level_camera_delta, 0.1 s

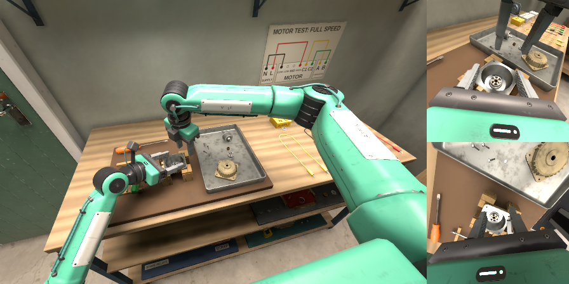R -100 441 443, 0 100 7, 78 4 -62, 46. L -147 480 422, 64 35 68, 73 0 -68, 73. Base. Camera 581, 0 68 73, 100 0 0

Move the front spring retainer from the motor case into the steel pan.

R471506486493508501484 L500504500498500500499 B500500500
